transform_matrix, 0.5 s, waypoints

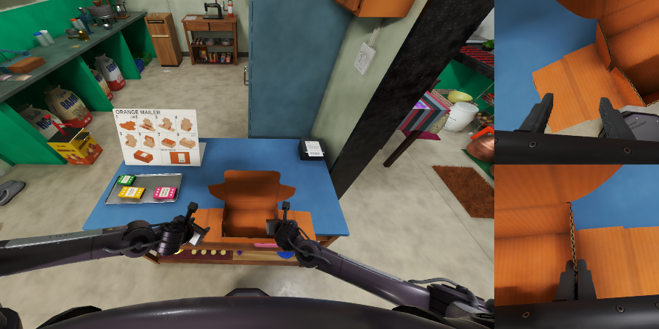R 437 -129 835, 57 -1 -82, -2 -100 0, 2. L 394 182 901, 51 -13 -85, -47 -87 -15, 60. Base. Head 0 50. Camera 131 1 1578, 64 0 -77, 0 -100 0
right matrix: 0.819 -0.025 0.574 0.437 -0.020 -1.000 -0.014 -0.129 0.574 0.000 -0.819 0.835; gripper: 0.002
left matrix: 0.720 -0.474 0.507 0.394 -0.477 -0.868 -0.135 0.182 0.504 -0.145 -0.851 0.901; gripper: 0.060
base: 0.000 0.000 0.000
head: -0.002 0.872

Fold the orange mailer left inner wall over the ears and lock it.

right matrix: 0.819 -0.025 0.574 0.437 -0.020 -1.000 -0.014 -0.129 0.574 0.000 -0.819 0.834; gripper: 0.000
left matrix: 0.741 -0.210 0.638 0.369 -0.144 -0.977 -0.155 0.219 0.656 0.024 -0.754 0.881
